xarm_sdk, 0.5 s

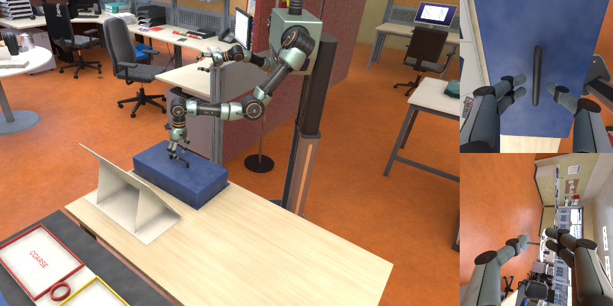R 508 -282 371, 95 -1 -31, 31 0 95, 28, tips 0 -23 146, 12 22 146, -12 23 147. L 582 320 144, 3 0 -100, -64 -77 -2, 33, tips 0 26 145, 12 -24 146, -12 -24 146. Base. Camera 446 1560 966, -7 -83 -55, -100 5 4
right.set_servo_cartesian([507.6, -281.6, 371.4, 108.0, 0.0, 89.6])
right.set_gripper_position(192)
right.move_thumb(0.0, -23.3, 145.6)
right.move_index(11.5, 21.8, 146.4)
right.move_middle(-11.5, 22.6, 147.0)
left.set_servo_cartesian([581.5, 319.6, 143.8, -178.7, -1.2, -40.1])
left.set_gripper_position(223)
left.move_thumb(0.0, 25.8, 145.0)
left.move_index(11.5, -24.5, 146.2)
left.move_middle(-11.5, -24.4, 146.2)
base.move(0.0, 0.0, 0.0)

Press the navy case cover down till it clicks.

right.set_servo_cartesian([506.3, -281.8, 371.6, 108.0, 0.1, 89.6])
right.set_gripper_position(190)
right.move_index(11.5, 22.1, 146.5)
right.move_middle(-11.5, 23.3, 146.4)
left.set_servo_cartesian([536.1, 319.9, 210.0, -168.9, -12.4, -41.2])
left.set_gripper_position(241)
left.move_thumb(0.0, 27.0, 144.9)
left.move_index(11.5, -26.1, 146.5)
left.move_middle(-11.5, -25.8, 146.4)
base.move(-0.2, -0.1, 0.0)
